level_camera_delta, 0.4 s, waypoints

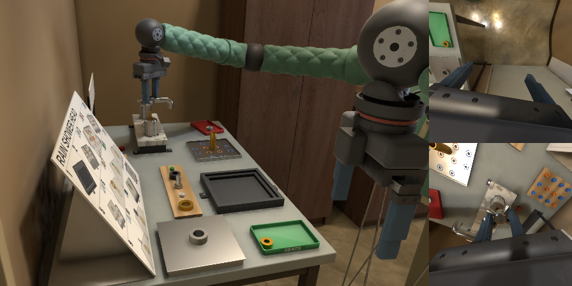R -198 306 1109, 0 100 0, -55 0 -84, 32. L 195 239 361, 0 100 0, 9 0 -100, 110. Base. Camera 493, 2 38 92, 100 -5 0

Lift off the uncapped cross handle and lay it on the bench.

R510550440500513499468 L496502500500500500500
